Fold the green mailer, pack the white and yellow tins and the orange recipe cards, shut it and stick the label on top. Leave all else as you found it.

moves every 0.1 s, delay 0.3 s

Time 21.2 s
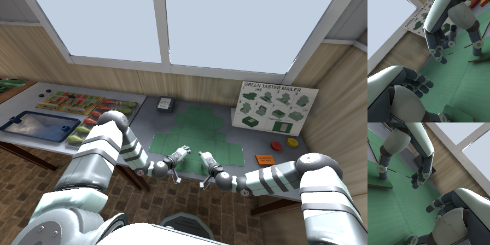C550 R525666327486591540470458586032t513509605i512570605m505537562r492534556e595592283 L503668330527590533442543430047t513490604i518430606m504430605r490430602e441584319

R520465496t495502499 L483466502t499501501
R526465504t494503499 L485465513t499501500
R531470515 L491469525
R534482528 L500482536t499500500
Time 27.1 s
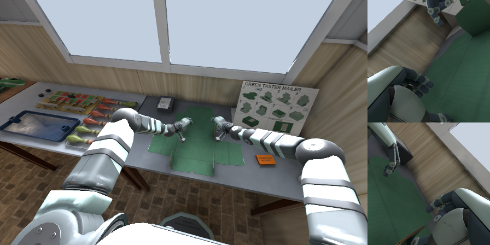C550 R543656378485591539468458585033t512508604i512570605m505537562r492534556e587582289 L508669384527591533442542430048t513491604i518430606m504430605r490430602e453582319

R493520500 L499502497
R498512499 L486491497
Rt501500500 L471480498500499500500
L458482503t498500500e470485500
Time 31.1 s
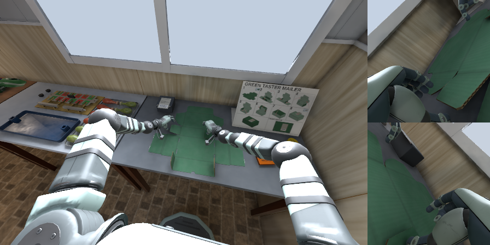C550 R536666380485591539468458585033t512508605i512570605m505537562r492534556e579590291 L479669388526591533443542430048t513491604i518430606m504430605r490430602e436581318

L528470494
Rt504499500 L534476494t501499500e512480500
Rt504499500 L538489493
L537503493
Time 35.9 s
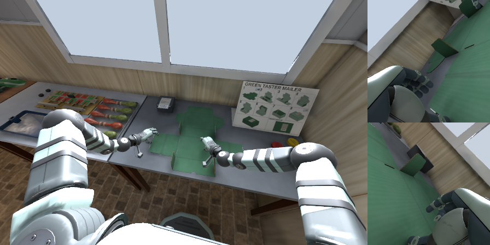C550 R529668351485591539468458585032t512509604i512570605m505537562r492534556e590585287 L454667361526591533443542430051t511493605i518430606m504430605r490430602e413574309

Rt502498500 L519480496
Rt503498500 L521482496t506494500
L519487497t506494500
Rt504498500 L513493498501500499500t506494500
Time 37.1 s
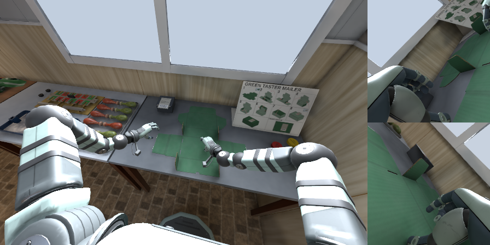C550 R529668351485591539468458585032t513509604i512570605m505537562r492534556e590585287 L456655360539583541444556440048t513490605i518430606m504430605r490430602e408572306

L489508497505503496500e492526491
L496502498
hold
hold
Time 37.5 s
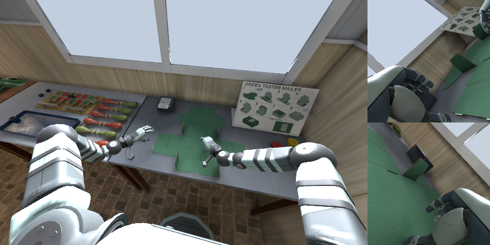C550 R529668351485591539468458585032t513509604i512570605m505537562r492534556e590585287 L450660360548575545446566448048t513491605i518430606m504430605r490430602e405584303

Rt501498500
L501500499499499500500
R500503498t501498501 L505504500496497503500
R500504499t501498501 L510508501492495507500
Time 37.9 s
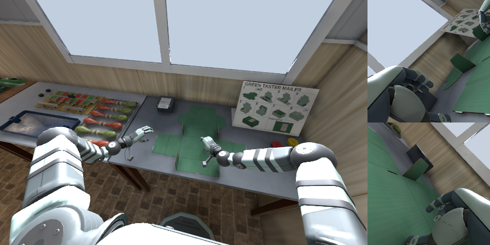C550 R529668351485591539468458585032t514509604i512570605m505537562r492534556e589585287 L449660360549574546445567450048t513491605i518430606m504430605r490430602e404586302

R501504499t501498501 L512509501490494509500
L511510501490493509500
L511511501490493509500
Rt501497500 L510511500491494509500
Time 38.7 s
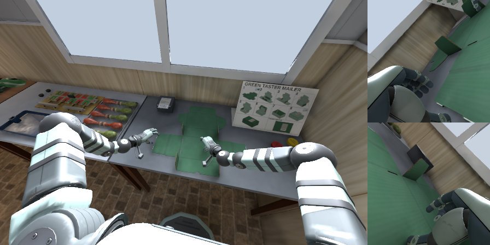C550 R529668351485591539468458585032t513509605i512570605m505537562r492534556e589585288 L455669360526590534444543429048t513491605i518430606m504430605r490430602e411576309

L509500498
L504499499
L502498499
L502496499t504500500
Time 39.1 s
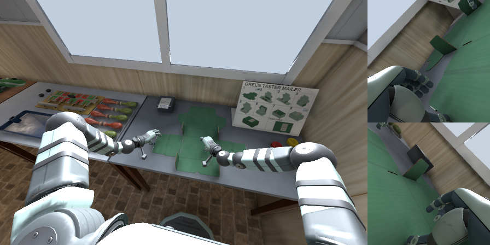C550 R529668351485591539468458585032t513509605i512570605m505537562r492534556e590585288 L459670360526591533444542429048t511491604i518430606m504430605r490430602e413577310

L502493499
L502490499t505499500
L504485499
L507481498t506498501
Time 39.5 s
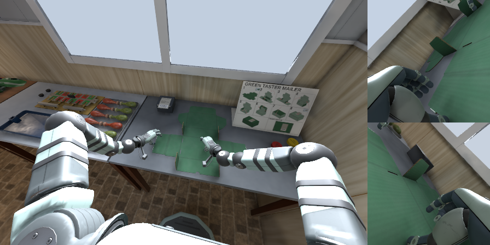C550 R529668351485591539468458585032t513509605i512570605m505537562r492534556e590585288 L459669360526591533444542429050t510492604i518430606m504430605r490430602e414576310

Rt500497499 L512479498
Rt501497499 L516479497t508496501
L519480497t502498500
L520483496t498500500
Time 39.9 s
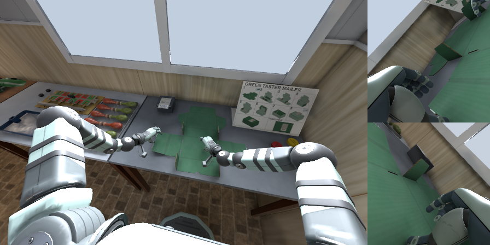C550 R529668351485591539468458585032t512509605i512570605m505537562r492534556e590585288 L461663360526591533443542429051t510494604i518430606m504430605r490430602e413571309

L516488497
Rt500497501 L510493498
L498497499503502498500
L486499501506503495500
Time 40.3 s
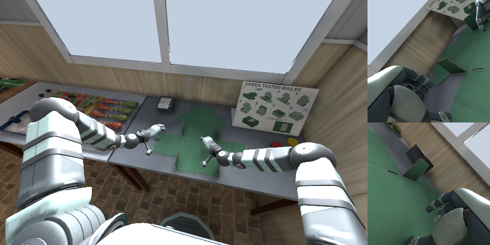C550 R529668351485591539468458585032t513509603i512570605m505537562r492534556e589585288 L469655358526591533444542429048t514491605i518430606m504430605r490430602e415563309

Rt500496501 L479499502507504494500
L479500502507504494500
Rt500496501 L481506500507505493500
L482513499507505493500
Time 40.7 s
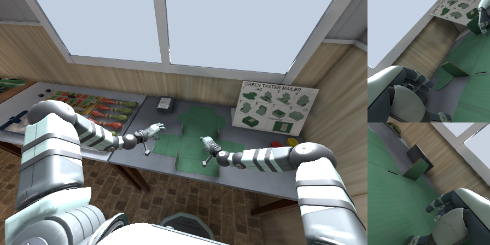C550 R529668351485591539468458585032t513509604i512570605m505537562r492534556e589585288 L466654359531587537444549433049t513491605i518430606m504430605r490430602e413565308

Rt500496500 L482516498508505493500
L484515498508504493500
L490509498505503496500
L497502499
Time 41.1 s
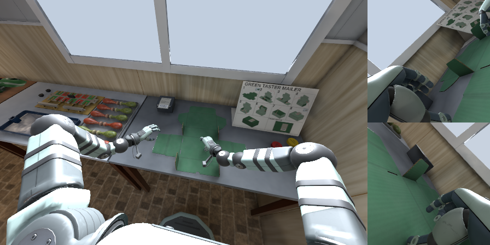C550 R529668351485591539468458585032t513509605i512570605m505537562r492534556e589585288 L458657359543579543445561443049t513491605i518430606m504430605r490430602e407576306

L501499499
hold
L501500500499499500500
L502504501496497503500
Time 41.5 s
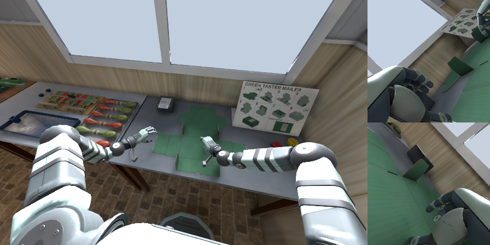C550 R529668351485591539468458585032t512509605i512570605m505537562r492534556e590585288 L455660359548574546446567449049t513491605i518430606m504430605r490430602e406586304

L503508502492495507500
L504510502490494509500
Rt501497500 L504510502490494509500
L503510502491494509500
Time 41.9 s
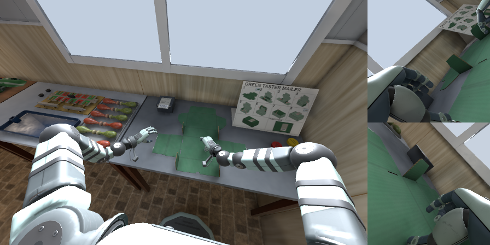C550 R529668351485591539468458585032t512509605i512570605m505537562r492534556e590585288 L455662359545578545446563445049t513491605i518430606m504430605r490430602e406585305

L503511502491494509500
L503511500
L504509499498499502500
L503506499
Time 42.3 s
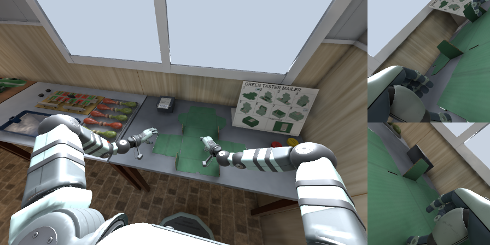C550 R529668351485591539468458585032t513509605i512570605m505537562r492534556e589585288 L456668360528590535444544430049t513491605i518430606m504430605r490430602e411576308

Rt500496500
hold
hold
L502500502t500501499
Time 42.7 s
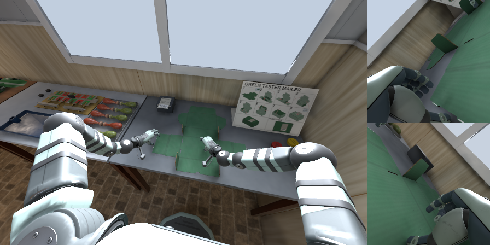C550 R529668351485591539468458585032t513509605i512570605m505537562r492534556e589585288 L456670360526591533444542429048t513491605i518430606m504430605r490430602e412577309

L503500503
L505500502e501502500
L506500500e500503500
L506500499
L505499498
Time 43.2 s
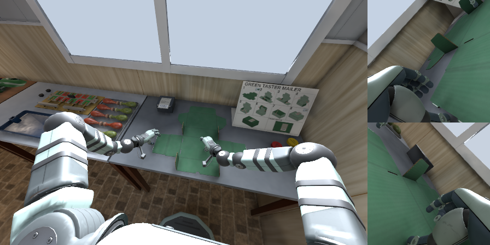C550 R529668351485591539468458585032t513509604i512570605m505537562r492534556e589585288 L457670361526591533444542429048t513491604i518430606m504430605r490430602e413577309

Lt501500501
L503498499
L502497499
L502496499t504499501
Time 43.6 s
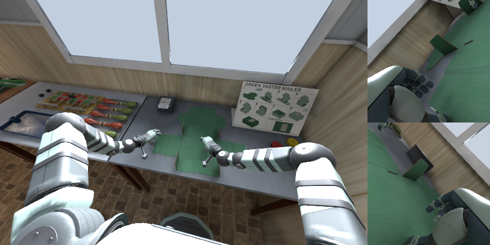C550 R529668351485591539468458585032t513509604i512570605m505537562r492534556e589586288 L459670361526591533444542429049t511492604i518430606m504430605r490430602e413577309

L502493499
L502490499t505498500
L504485499t505497500
Rt501497500 L508481498t506497500
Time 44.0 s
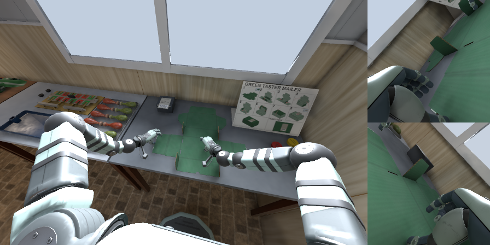C550 R529668351485591539468458585032t512509604i512570605m505537562r492534556e589585288 L460669361526591533444542429050t510493605i518430606m504430605r490430602e413576309

L512479497
L516479497t508496500
L521480497t509495500
L523482496t509494500
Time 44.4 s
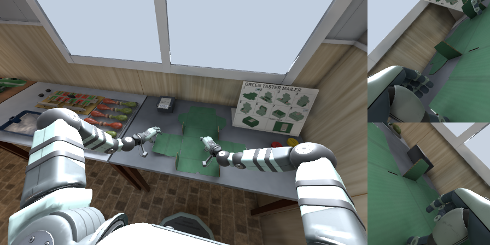C550 R529668351485591539468458585032t512508604i512570605m505537562r492534556e590585288 L461664360526591533444542429051t509493605i518430606m504430605r490430602e412571309

Rt504498500 L520488496t510493500
L514494497t511492500
L502498500503501496500t512492500
Rt505498501 L490501502506503494500
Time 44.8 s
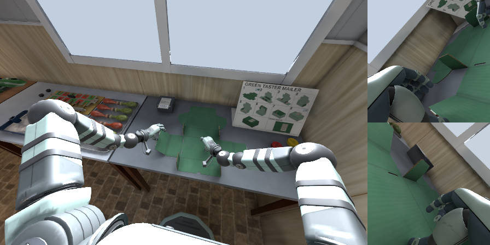C550 R530668352485591539468458585033t510508604i512570605m505537562r492534556e590586288 L468655359525591534443542429051t509494604i518430606m504430605r490430602e415562309

L482503502507504493500t509493500
Rt505497501 L479502502507504493500t502497500
L480506500507504493500t495503500
L481512499508504493500t493504500
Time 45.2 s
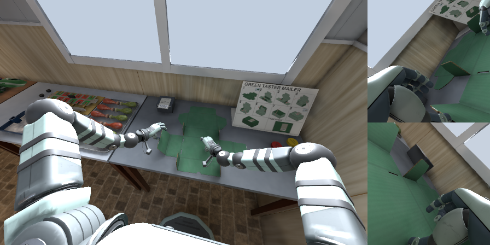C549 R529668352485591539468458585032t511509604i512570605m505537562r492534556e589586288 L468653360529589536443547432047t516490604i518430606m504430605r490430602e412564308

Rt505497500 L481516498509505492500t494504500
L483515498508505493500
L490509498505503496500
Rt506498501 L497502499
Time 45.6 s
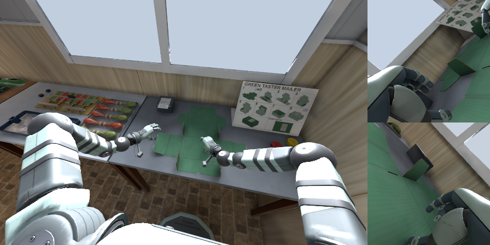C550 R530668351485591539468458585032t512509604i512570605m505537562r492534556e589585288 L459656360541581543445559441046t516489604i518430606m504430605r490430602e406576305

hold
hold
L505515498
L510528497
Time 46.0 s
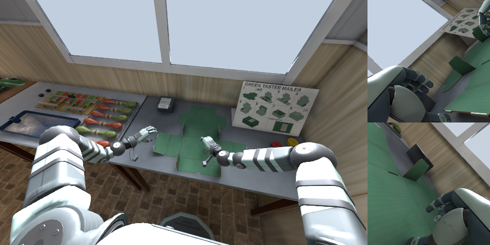C550 R530668351485591539468458585033t512508604i512570605m505537562r492534556e590585288 L455660360548574547446567449048t513491604i518430606m504430605r490430602e406586304

L517520496
L523502497500499500500
R499505498t506498500 L521481497
L517465497
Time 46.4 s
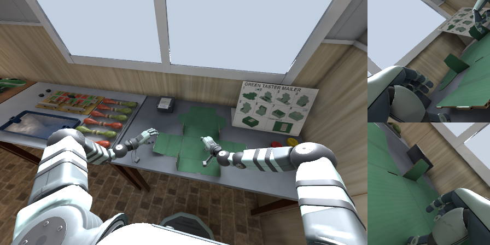C550 R530668352485591539468458585032t512509605i512570605m505537562r492534556e589585288 L457666359548574547446567449048t513491604i518430606m504430605r490430602e408592305

L522459496t503500501
L529459495e498465502
Rt506498500 L536463494t503499501
L541468493
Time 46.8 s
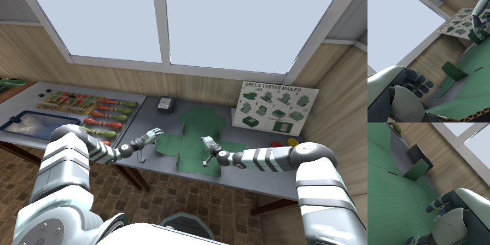C550 R530668351486591539468458585032t512509605i512570605m505537562r492534556e589585288 L465660358548574547447567449049t510492604i518430606m504430605r490430602e409586307

Rt504497500 L546476493t504498500
L549485492
Rt502496500 L552497492
Rt501496500 L548504493
